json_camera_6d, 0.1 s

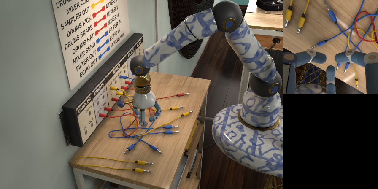R 19 110 1228, 10 84 54, 22 -55 81, 20, tips 0 -18 133, 15 9 133, -16 9 133. Base. Camera 896, -5 -83 -56
{"arm": {"position": [0.019, 0.110, 1.228], "rotation": [-0.970, -0.042, 0.239, 0.222, -0.546, 0.808], "gripper": 0.020, "thumb": [0.000, -0.018, 0.133], "index": [0.015, 0.009, 0.133], "middle": [-0.016, 0.009, 0.133]}, "base": [0.000, 0.000, 0.000]}

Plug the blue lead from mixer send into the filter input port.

{"arm": {"position": [0.025, 0.122, 1.222], "rotation": [-0.835, -0.259, 0.485, 0.546, -0.491, 0.679], "gripper": 0.020, "thumb": [0.000, -0.018, 0.133], "index": [0.016, 0.009, 0.133], "middle": [-0.015, 0.009, 0.132]}, "base": [0.000, 0.000, 0.000]}
